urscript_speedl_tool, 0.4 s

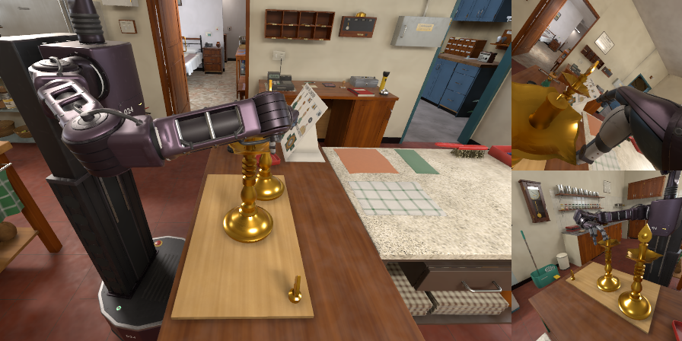R 62 247 541, 14 88 45, 25 -47 84, 81, tips 12 -9 103, 20 89 104, 5 89 105, -8 34 56, -18 33 50. Base. Camera 1395, 2 55 84, 100 -3 0

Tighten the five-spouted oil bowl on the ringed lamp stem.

speedl(in_tool([0.002, 0.010, -0.033, 0.00, 0.00, 0.00]), a=5)
rq_move(0)
set_thumb([0.001, -0.003, 0.000])
set_index([0.000, 0.000, 0.000])
set_middle([0.000, 0.000, 0.000])
set_ring([0.000, 0.000, 0.000])
set_little([0.000, 0.000, 0.000])
set_base([0.000, 0.000, 0.000])
